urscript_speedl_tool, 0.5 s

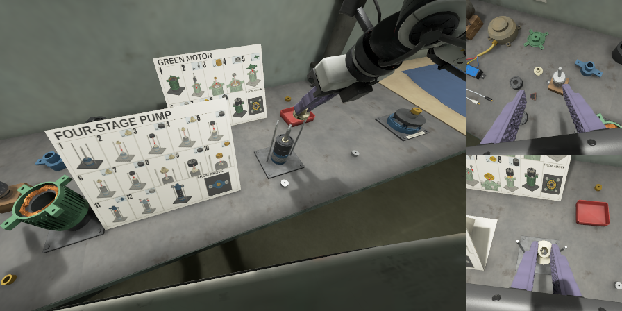R 184 270 367, -15 86 49, 95 0 30, 21. L -649 199 113, -44 82 37, 65 0 76, 63. Base. Camera 529, 0 79 61, 100 0 0

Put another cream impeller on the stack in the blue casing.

speedl(in_tool([0.003, -0.004, 0.044, -0.01, 0.00, 0.02]), a=5) # right
rq_move(255) # right
speedl(in_tool([0.000, 0.000, 0.000, 0.00, 0.00, 0.00]), a=5) # left
rq_move(129) # left
set_base([0.000, 0.000, 0.000])
